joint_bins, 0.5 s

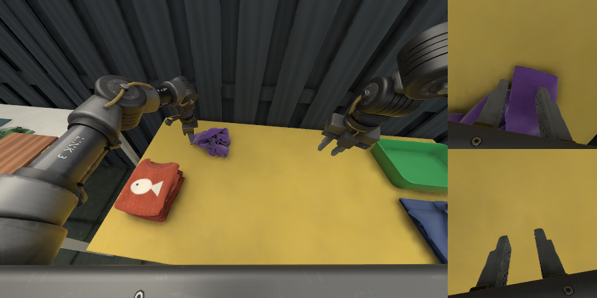R joints 133 50 -122 132 -73 11 16, 436 -336 1053, 17 -2 -99, -46 -88 -6, 30. L joints 92 3 -126 45 -62 22 57, 691 170 858, 9 1 -100, 99 14 9, 34. Torso joints 727. Base. Camera 127 0 1419, 65 0 -76, 0 -100 0

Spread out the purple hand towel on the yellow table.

128 128 128 128 128 128 128 70 120 123 123 113 132 133 124 79 128 128 128 128
